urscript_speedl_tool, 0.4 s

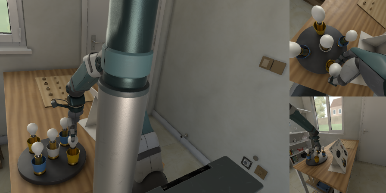R -230 637 774, 18 80 -57, -24 60 76, 52, tips 15 13 124, 21 80 125, 4 80 125. Base. Camera 796, 6 44 89, 99 -14 0

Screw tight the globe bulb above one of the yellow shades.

speedl(in_tool([0.004, -0.004, 0.003, 0.00, -1.26, -1.67]), a=5)
rq_move(116)
set_thumb([0.000, 0.000, 0.000])
set_index([0.000, 0.000, 0.000])
set_middle([0.000, 0.000, 0.000])
set_base([0.000, 0.000, 0.000])
